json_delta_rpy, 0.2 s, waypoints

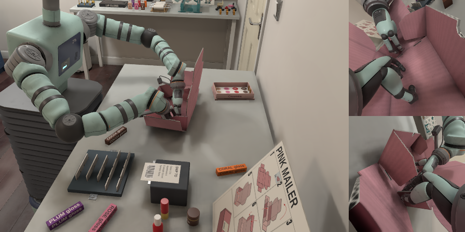R 579 -102 26, 35 -1 -94, 5 100 0, 0, tips 9 34 104, 17 43 105, 1 45 105. L 575 3 1, 0 0 -100, -33 95 0, 28, tips 13 -11 91, 13 -67 92, 5 -37 62. Base. Camera 772 -1044 726, -16 81 -56, 98 20 1

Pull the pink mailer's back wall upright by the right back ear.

{"right": {"position": {"x": -0.1, "y": -1.4, "z": -6.3}, "rotation": {"roll": -0.3, "pitch": 0.4, "yaw": 0.1}, "thumb": {"thumb_x": 9.3, "thumb_y": 28.1, "thumb_z": -15.1}, "index": {"index_x": -1.1, "index_y": -17.7, "index_z": -9.3}, "middle": {"middle_x": 3.9, "middle_y": -11.9, "middle_z": -5.9}}, "left": {"position": {"x": 0.8, "y": 1.7, "z": 19.8}, "rotation": {"roll": 0.0, "pitch": 0.1, "yaw": 0.5}, "grip": 0.34, "thumb": {"thumb_x": -0.7, "thumb_y": -0.9, "thumb_z": 0.5}, "index": {"index_x": 0.0, "index_y": 1.1, "index_z": 1.0}, "middle": {"middle_x": 0.0, "middle_y": -0.1, "middle_z": 0.6}}, "base": {"forward": 0.0, "left": -0.1, "turn_left": 0.0}}
